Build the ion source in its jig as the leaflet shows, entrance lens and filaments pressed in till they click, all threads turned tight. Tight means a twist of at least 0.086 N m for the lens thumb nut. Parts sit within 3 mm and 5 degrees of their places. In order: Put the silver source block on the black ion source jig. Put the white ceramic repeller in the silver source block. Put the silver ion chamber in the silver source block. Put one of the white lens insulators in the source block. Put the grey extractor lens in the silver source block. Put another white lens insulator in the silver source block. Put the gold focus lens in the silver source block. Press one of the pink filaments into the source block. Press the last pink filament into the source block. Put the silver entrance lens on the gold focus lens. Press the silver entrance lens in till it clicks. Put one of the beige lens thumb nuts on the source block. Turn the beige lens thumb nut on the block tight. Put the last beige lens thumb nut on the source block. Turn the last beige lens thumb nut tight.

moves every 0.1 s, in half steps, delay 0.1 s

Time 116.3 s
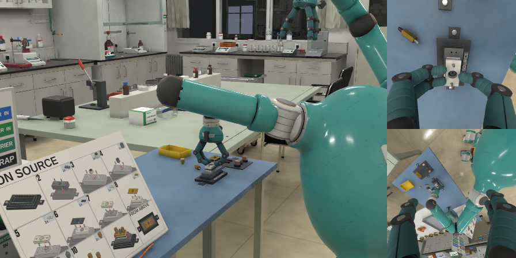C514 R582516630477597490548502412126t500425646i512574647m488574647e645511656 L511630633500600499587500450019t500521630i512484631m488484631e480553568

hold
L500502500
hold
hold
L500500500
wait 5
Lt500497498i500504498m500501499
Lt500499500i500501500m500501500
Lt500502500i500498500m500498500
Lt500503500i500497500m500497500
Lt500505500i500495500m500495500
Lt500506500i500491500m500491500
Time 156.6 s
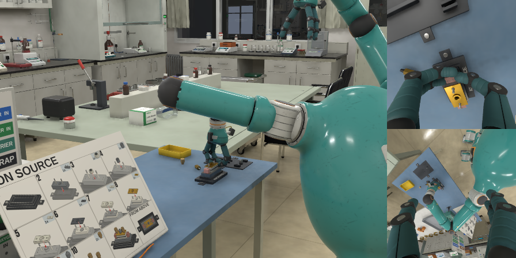C514 R582516630477597490548502412126t500425646i512574647m488574647e645511656 L517634641500600501561501421004t500513630i512501625m488484632e480555578

Lt500501500i500499500m500499500
L500502502t500502500i500498500m500498500
Lt500504500i500496500m500496500
Lt500504500i500495501m500495500
Lt500510500i500483503m500492499
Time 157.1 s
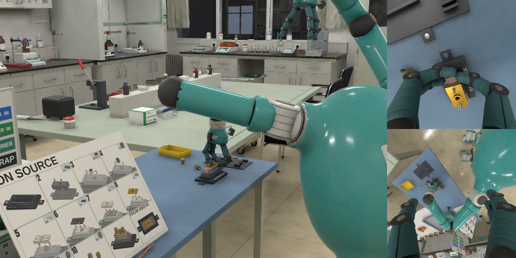C514 R582516630477597490548502412126t500425646i512574647m488574647e645511656 L517634641500600501561501421010t500517630i512498625m488481632e480555578

Lt500506500i500483505m500496499
Li500485504m500499499
Lt500500499i500492503
hold
Lt500499500i500498501m500501500
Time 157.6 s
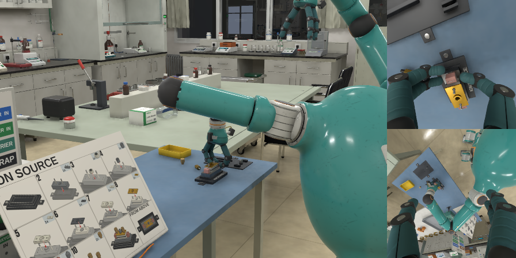C514 R582516630477597490548502412126t500425646i512574647m488574647e645511656 L517634641500600501561501421026t500523629i512480630m488478631e480555578

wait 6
L500496500
L500482500
L502466502500498500500
L512454511500492500500
L525452526500484500500
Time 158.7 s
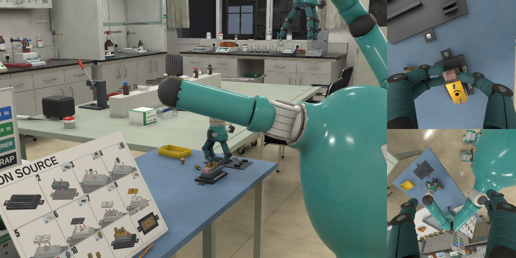C514 R582516630477597490548502412126t500425646i512574647m488574647e645511656 L517629642500600501562501422026t500522630i512480631m488479631e481554578

L547470547498478500500
L563494567498474500500e524492595
L574506575500472500500e534492606
L572508573500472502500
L562514563500474500500
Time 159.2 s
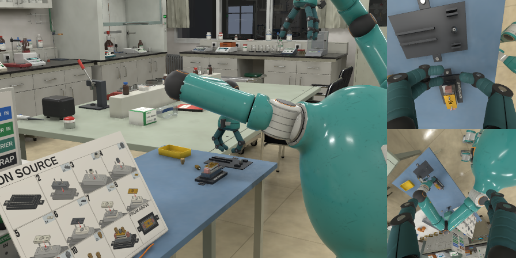C514 R582516630477597490548502412126t500425646i512574647m488574647e645511656 L532624657500600500578500437026t500522630i512480631m488479631e488552601

L552520552500478500500
L532526533500486500500
L515526516502492500500
L505516505
L502506500
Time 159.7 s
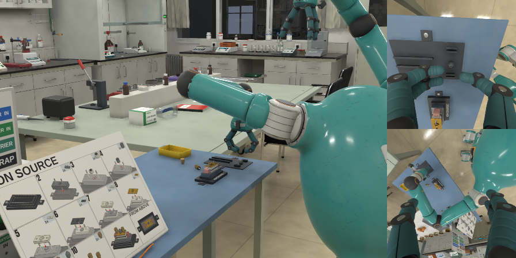C514 R582516630477597490548502412126t500425646i512574647m488574647e645511656 L542630667499600500586500449026t500522630i512480631m488479631e493555613

hold
hold
hold
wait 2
L500512500
L500526500
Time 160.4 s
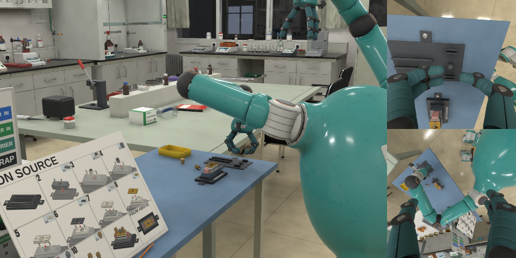C514 R582516630477597490548502412126t500425646i512574647m488574647e645511656 L542631667499600500586501449026t500522630i512480631m488479631e493555612

L500534500
L500534500
L500528500
L500518500
L500514500
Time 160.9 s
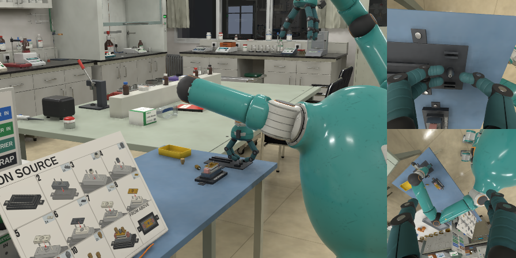C514 R582516630477597490548502412126t500425646i512574647m488574647e645511656 L542639667499600500586500449026t500522630i512480631m488479631e493559614

L500512500
L500508500
hold
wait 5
Lt500495500i500505500m500505500
L502500502
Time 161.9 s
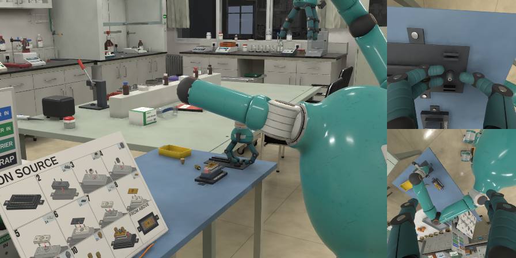C514 R582516630477597490548502412126t500425646i512574647m488574647e645511656 L542640667500600500586501449026t500522630i512480631m488479631e493560614

Li500505500m500505500
Lt500497500i500505500m500505500
Lt500497500i500505500m500505500
Li500505500m500505500
Lt500497500i500505500m500505500
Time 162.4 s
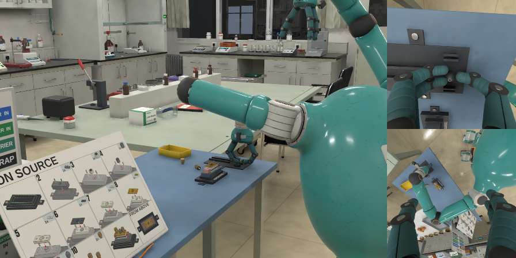C514 R582516630477597490548502412126t500425646i512574647m488574647e645511656 L542640667500600500586501449011t500516630i512488631m488487631e493560615

Lt500496500i500505500m500503500
Lt500496500i500505500m500500499
Lt500496500i500505500
Lt500500498i500500499m500503498
Lt500499498i500501499m500506498
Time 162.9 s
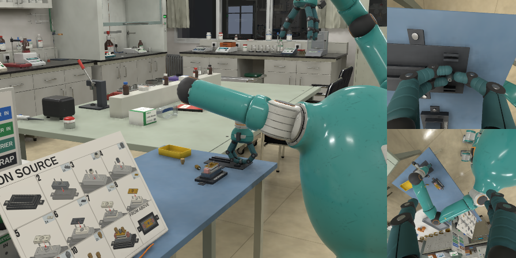C514 R582516630477597490548502412126t500425646i512574647m488574647e645511656 L542640667500600500586501449004t500512630i512493631m488487631e493560614

Lt500499498
Lt500498499i500501499
Lt500497499i500502499m500506498
Lt500497498m500506497
L500488498t500496498m500507497e501486496
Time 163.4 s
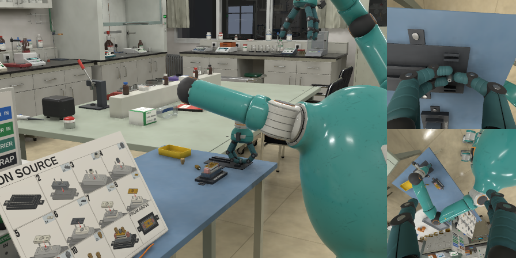C514 R582516630477597490548502412126t500425646i512574647m488574647e645511656 L542640667499600500586501449004t500512629i512494630m488488631e493560614

L500470498
L488456487500496500500i500502499
L467454464498492500500
L447458442500488500500
L434464426500488500500
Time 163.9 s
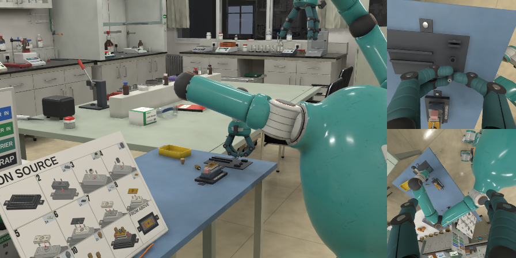C514 R582516630477597490548502412126t500425646i512574647m488574647e645511656 L536630660500600500589500454002t500511629i512495629m488489631e489555604

L429468421500486500500
L428468419500486500500
L431472422498488500500
L433474424498488502500
L444488437498488502500
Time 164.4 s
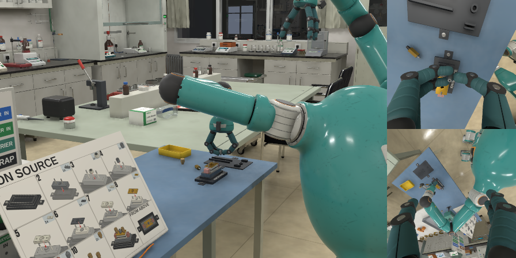C514 R582516630477597490548502412126t500425646i512574647m488574647e645511656 L517622639500600500594501465002t500511629i512495629m488489631e481553574

L460506457500492500500
L477520475498496500500
L492524490
L498520500
hold
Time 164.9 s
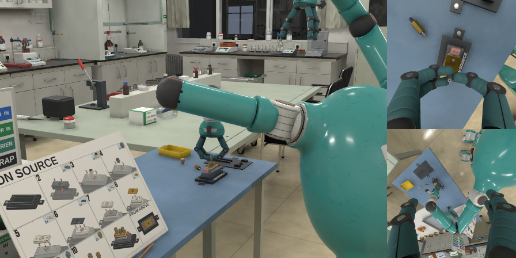C514 R582516630477597490548502412126t500425646i512574647m488574647e645511656 L511626632500600500595500468002t500511629i512495629m488489631e480554566

hold
hold
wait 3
L503504503502500511500
L505508503501500516500
L503508503499500512500
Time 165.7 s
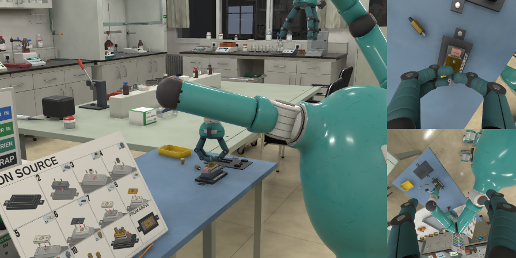C514 R582516630477597490548502412126t500425646i512574647m488574647e645511656 L511627633495600500595505468002t500511629i512495629m488489631e480554569

L500506500
hold
L500502500
hold
hold
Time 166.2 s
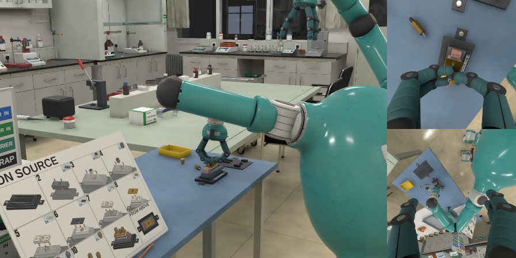C514 R582516630477597490548502412126t500425646i512574647m488574647e645511656 L512628633491600500595508469002t500511629i512495629m488489631e480554570

hold
hold
hold
Li500501500m500506497
L498502500
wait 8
L500502500
hold
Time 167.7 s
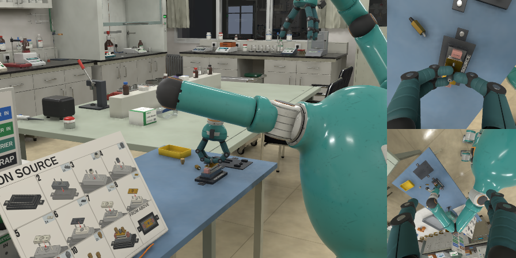C514 R582516630477597490548502412126t500425646i512574647m488574647e645511656 L511628633491600500595508469002t500511629i512495630m488490631e480554570

L500504498
hold
L500504500
L500504500
L500504500
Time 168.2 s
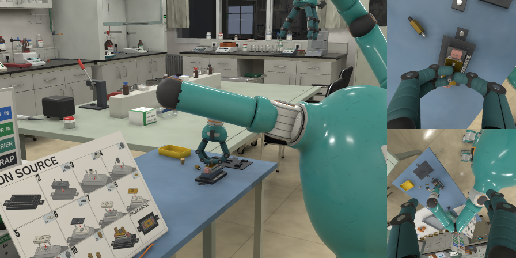C514 R582516630477597490548502412126t500425646i512574647m488574647e645511656 L511629633491600500595508469002t500511629i512495630m488490631e480555570

L500500500
hold
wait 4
Lt500498500m500505498
Lt500499500i500501500m500501499
Lt500501500i500499500m500499500
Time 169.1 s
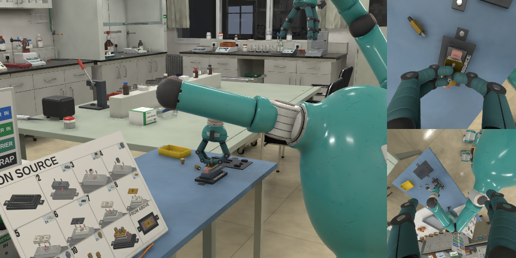C514 R582516630477597490548502412126t500425646i512574647m488574647e645511656 L511629633491600500595508469002t500512629i512495630m488489631e480555570

Lt500502500i500497500m500498500
Lt500504500i500496500m500497500
Lt500505500i500494500m500496499
Lt500507500i500489500m500493499
Lt500504500m500495499
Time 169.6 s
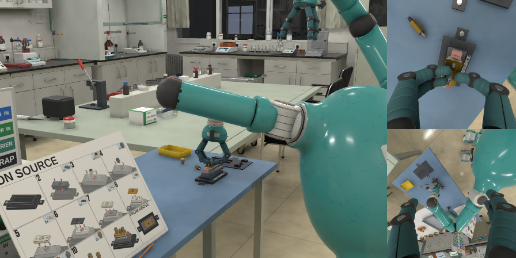C514 R582516630477597490548502412126t500425646i512574647m488574647e645511656 L511629633491600500595508469013t500517629i512489630m488485631e480555570

Li500493501m500497500
Li500497501
hold
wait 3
L500496500
L500484500501500496500
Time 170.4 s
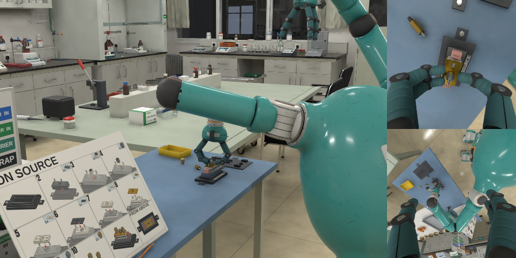C514 R582516630477597490548502412126t500425646i512574647m488574647e645511656 L511629633491600500595508469020t500519629i512482631m488482630e480555570

L498472502501500494500
L489472504500500492500
L480478506500500492500
L478494506500500492500
L480506506
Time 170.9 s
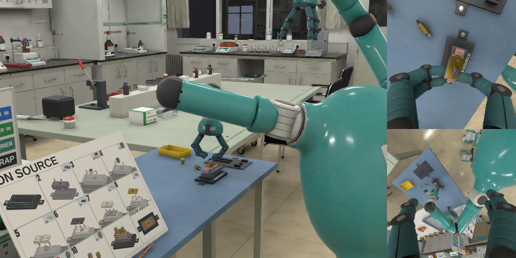C514 R582516630477597490548502412126t500425646i512574647m488574647e645511656 L508624634498600500595501469020t500519629i512482631m488482630e480554566

L487506503500500498500
L496502501
hold
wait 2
L500504500
L502508500
